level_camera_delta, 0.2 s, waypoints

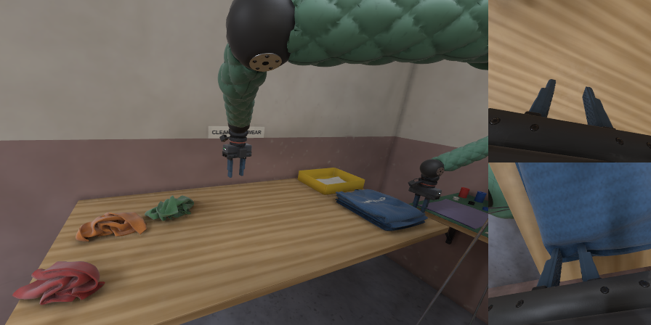R 894 462 967, 0 100 0, -41 0 91, 26. L -14 297 844, -1 100 0, 83 0 55, 44. Base. Camera 531, 2 28 96, 100 -7 0

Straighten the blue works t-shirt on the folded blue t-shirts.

R500473502500501500506 L500500500500500500500 B500500500
